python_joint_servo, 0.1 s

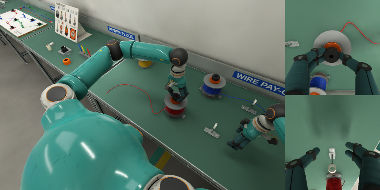R joints 76 84 -58 102 101 -76 -146, 483 -312 77, 0 22 -98, -100 -2 0, 66, tips 0 -42 146, 12 41 146, -12 41 147. L joints 107 38 -70 92 -87 91 162, 484 3 139, 0 -3 -100, 8 100 -3, 29, tips 0 22 144, 12 -24 146, -12 -24 146. Torso joints 431. Base. Camera 26 -238 744, 45 48 -76, 65 -75 -9
right.servo_j([1.324, 1.461, -1.014, 1.778, 1.768, -1.329, -2.548])
right.gripper.move(0.066)
right.move_thumb(0.000, -0.042, 0.146)
right.move_index(0.012, 0.041, 0.146)
right.move_middle(-0.012, 0.041, 0.147)
left.servo_j([1.866, 0.671, -1.227, 1.609, -1.523, 1.595, 2.828])
left.gripper.move(0.029)
left.move_thumb(0.000, 0.022, 0.144)
left.move_index(0.012, -0.024, 0.146)
left.move_middle(-0.012, -0.024, 0.146)
torso.move(0.431)
base.move(0.000, 0.000, 0.000)

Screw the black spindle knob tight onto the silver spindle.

right.gripper.move(0.067)
right.move_index(0.012, 0.042, 0.146)
right.move_middle(-0.012, 0.042, 0.146)
left.servo_j([1.862, 0.668, -1.220, 1.601, -1.520, 1.603, 2.544])
left.gripper.move(0.014)
left.move_thumb(0.000, -0.009, 0.128)
left.move_index(0.012, 0.003, 0.135)
left.move_middle(-0.012, 0.001, 0.136)
